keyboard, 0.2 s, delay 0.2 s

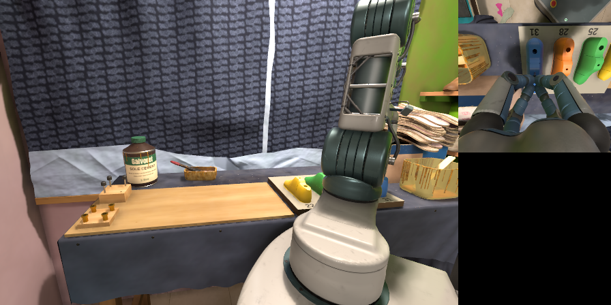R 478 164 686, -1 100 0, -81 -1 59, 6, tips 0 -13 157, 12 0 158, 0 13 158, -12 0 158. Base. Camera 324, 0 25 97, 100 -1 0

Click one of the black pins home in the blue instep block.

> f5 x6 thumb 0 1 -1 index -3 0 -1 middle 0 -3 -1 ring 2 0 -1
